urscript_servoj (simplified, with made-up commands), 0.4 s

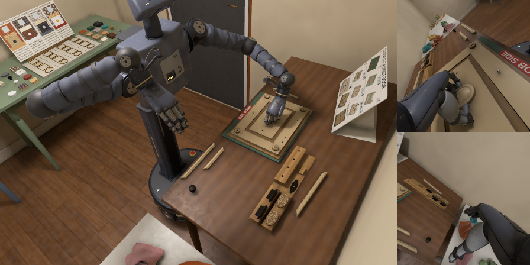R joints -4 110 42 126 102 -81 48, 401 -300 451, 0 0 -100, 100 0 0, 96, tips 15 -12 123, 21 106 124, 4 106 125, -13 107 122, -28 104 102. L joints 43 50 -54 83 97 -70 -73, 501 251 32, 0 1 -100, 0 100 1, 26, tips 16 -19 107, 16 -76 108, 6 -45 63, -10 -42 56, -22 -42 51. Torso joints 768. Base. Camera 919 -704 1052, -49 49 -72, 78 61 -11
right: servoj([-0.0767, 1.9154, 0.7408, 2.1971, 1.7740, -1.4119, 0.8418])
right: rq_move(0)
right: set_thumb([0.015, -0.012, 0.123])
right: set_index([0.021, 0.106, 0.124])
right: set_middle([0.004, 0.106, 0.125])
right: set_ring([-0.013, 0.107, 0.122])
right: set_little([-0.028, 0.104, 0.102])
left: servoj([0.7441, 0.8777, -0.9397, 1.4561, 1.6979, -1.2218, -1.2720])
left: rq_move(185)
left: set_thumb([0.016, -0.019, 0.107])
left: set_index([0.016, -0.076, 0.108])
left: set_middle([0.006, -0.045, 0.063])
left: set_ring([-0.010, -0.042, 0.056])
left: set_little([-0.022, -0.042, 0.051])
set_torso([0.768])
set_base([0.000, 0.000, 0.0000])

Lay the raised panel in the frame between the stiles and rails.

right: servoj([-0.0786, 1.9164, 0.7403, 2.1960, 1.7734, -1.4103, 0.8414])
left: servoj([0.7372, 0.8705, -0.9413, 1.4433, 1.6948, -1.2153, -1.2836])
left: rq_move(226)
left: set_thumb([0.017, -0.033, 0.103])
left: set_index([0.018, -0.061, 0.102])
left: set_ring([-0.011, -0.042, 0.056])
left: set_little([-0.021, -0.041, 0.052])
